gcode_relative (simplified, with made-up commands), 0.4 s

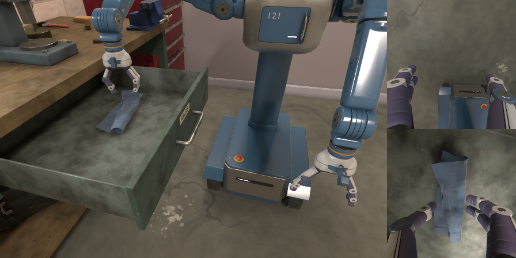R 453 -514 707, -1 0 -100, -28 96 0, 55, tips 0 -37 146, 12 35 147, -12 35 147. L 589 176 539, 5 -1 -100, 1 -100 1, 126, tips 0 75 145, 12 -74 147, -12 -74 147. Camera 1103 -30 1085, -76 -26 -59, -30 95 -3

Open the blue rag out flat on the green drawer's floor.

T1 G91 G1 X10.5 Y17.6 Z18.2 A0.0 B-0.3 C-2.0 S99.8
T1 M100 (thumb) 0.0 -8.6 0.2
T1 M100 (index) 0.0 8.7 0.2
T1 M100 (middle) 0.0 8.2 0.2
